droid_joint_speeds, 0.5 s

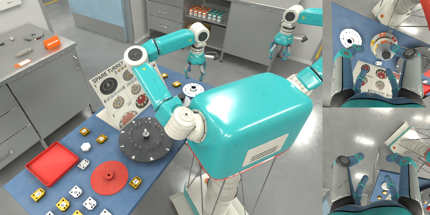R joints 26 138 -11 122 -42 81 111, 278 -411 268, 0 0 -100, 0 100 0, 68, tips 0 -44 123, 37 0 123, 0 37 123, -37 0 123. L joints 106 37 -61 106 -69 99 -78, 342 41 249, 1 -1 -100, -99 -11 -1, 77, tips 0 48 123, 42 0 123, 0 -42 123, -42 0 123. Torso joints 409. Base. Camera -421 544 908, 66 -28 -70, -40 -91 -2

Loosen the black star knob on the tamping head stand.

[0.00, 0.00, 0.00, 0.00, 0.00, 0.00, 0.00, 0.44, 0.000, 0.004, 0.000, 0.000, 0.000, 0.000, 0.000, 0.000, 0.000, 0.000, 0.000, 0.000, -0.30, 0.26, 0.03, 0.38, -0.15, -0.05, -1.40, 0.38, 0.000, 0.000, 0.000, 0.000, 0.000, 0.000, 0.000, 0.000, 0.000, 0.000, 0.000, 0.000, -0.001, 0.000, 0.000, 0.000]
